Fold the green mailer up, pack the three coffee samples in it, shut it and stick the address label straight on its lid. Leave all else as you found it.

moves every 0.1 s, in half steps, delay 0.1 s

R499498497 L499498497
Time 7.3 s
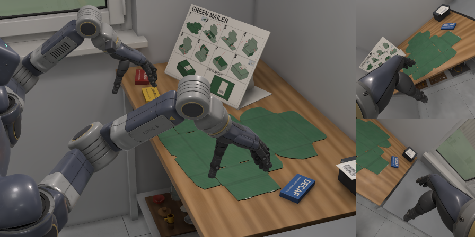C530 R531677501500600500593500538096t515488623i521606624m504606625r487607622l472604602e451670511 L468678606500600500407500462096t515512623i521394624m504394625r487393622l472396602e383673612

Lm500502500
R498500496 Li498500500m500519499r500511501l500502501
Li496500500m500544485r500542494l502524507
Li495500500m501556462r502564467l506554496
Lm502542456r503552448l507562468
Li498500500m502519468r502524453l504539454
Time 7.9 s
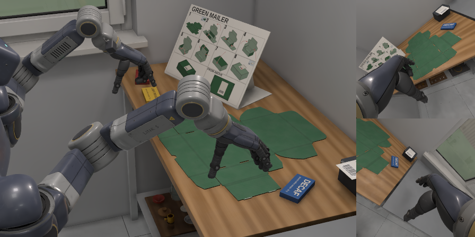C530 R531677501500600500593500538096t515488623i521606624m504606625r487607622l472604602e451670511 L468678606500600500407500462076t515512623i517395624m505447600r488449604l476436606e383673612

hold
Lm501501494r500500493l500499484
Lm500500495r500500498
Rm500498500 Lr500500498l501501497
Ri498500500m500481499r500489501l500498501 Ll501500498
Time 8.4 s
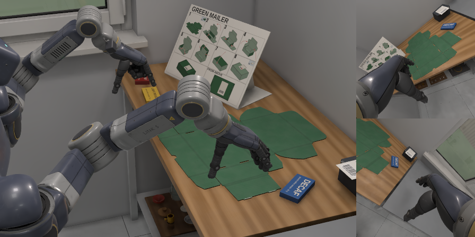C530 R531677501500600500593500538096t515488623i521606624m504606625r487607622l472604602e451670511 L468678606500600500407500462072t515512623i516395624m506457575r490460567l478461562e383673612

Ri496500500m500456485r500458494l502476507
Ri495500500m502444462r502436467l506446496
Rm502458456r503448447l507438468
Ri498500500m502481468r502475456l504461454
Rl502488462
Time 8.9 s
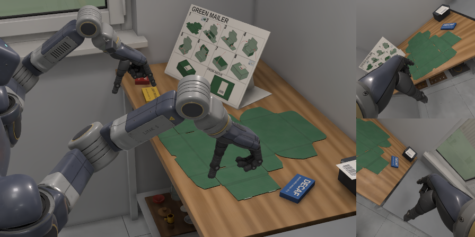C530 R531677501500600500593500538072t515488623i516604624m506545586r490540581l478542588e451670511 L468678606500600500407500462072t515512623i516395624m506456574r490460566l479461560e383673612

Rm500499493
Rm500500495r500501495l501501494
Rl500500498 L499498497
L509494497502504497500
L525486495503512492500e529518500
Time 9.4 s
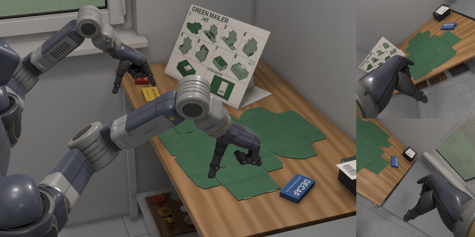C530 R531677501500600500593500538072t515488623i516605624m506544574r490540567l479539560e451670511 L469678606501600500407501463072t515512623i516395624m506456574r490460566l479461560e384673612

L541480494503520488500e552536499
L555478494506524485500e564542495
L567478495506528480500e574548488
L574484490507532478500e585556478
L580498489506532480500e592562468
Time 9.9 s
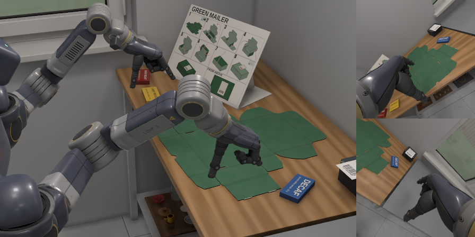C530 R531677501500600500593500538072t515488623i516605624m506544574r490540566l478539560e451670511 L484673605515599503402515484072t515512623i516394624m506456574r490460566l479461560e397682611

L584516490507530483500e595564456
L587534487506530487500e592566444
L584556480504530491500e587566433
L578574471503528495500e575564425
L571588464506528499500e562558424
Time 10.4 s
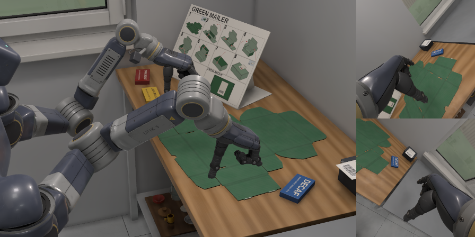C530 R531677501500600500593500538072t515488623i516605624m506544574r490540566l478539560e451670511 L508683601527596500405527514072t515512623i516394624m506456574r490460566l479461560e422699598

L560596459506526502500e551552426
L548596455507522505500e537546431
L535586456505520506500e527534443
L523570463504516505500e519524455
L514548473502510504500e511516469
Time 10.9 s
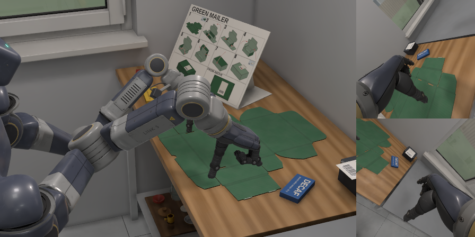C530 R531677501500600500593500538072t515488623i516605624m506544574r490540566l478539560e451670511 L522710590523597498410522537072t515512623i516394624m506456574r490460566l479461560e436714576

L506524485502506501500e506506485
hold
hold
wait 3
L498496496
hold
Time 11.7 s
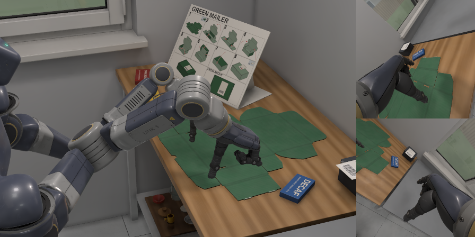C530 R531677501500600500593500538072t515488623i516605624m506544574r490540566l478539560e451670511 L523713588522598498411521539072t515512623i516394624m506456574r490460566l479461560e436715574

L498496496
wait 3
R499498497
R504496498501500498500
R511490498502498494500e515508496
R521484497501496488500e523518491
